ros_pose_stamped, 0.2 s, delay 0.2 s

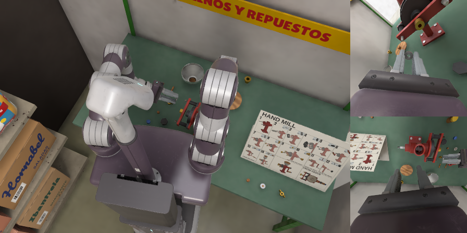R 312 -212 381, 0 0 -100, 0 100 0, 43. L 395 0 144, -3 -94 -35, -56 31 -77, 23. Base. Camera -288 -184 1515, 39 11 -91, 18 -98 -4
right_pose: {position: {x: 0.3122, y: -0.2122, z: 0.3813}, orientation: {x: 0.002, y: 1.000, z: -0.001, w: 0.002}}
right_gripper: {position: 0.0425}
left_pose: {position: {x: 0.3953, y: 0.0003, z: 0.1444}, orientation: {x: 0.233, y: -0.788, z: 0.540, w: 0.181}}
left_gripper: {position: 0.0228}
base: {forward: 0.0000, left: 0.0000, turn_left: 0.000}

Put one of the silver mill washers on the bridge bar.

right_pose: {position: {x: 0.3120, y: -0.2123, z: 0.3812}, orientation: {x: 0.002, y: 1.000, z: -0.002, w: 0.002}}
left_pose: {position: {x: 0.3913, y: -0.0303, z: 0.1584}, orientation: {x: 0.114, y: -0.712, z: 0.644, w: 0.256}}
left_gripper: {position: 0.0005}
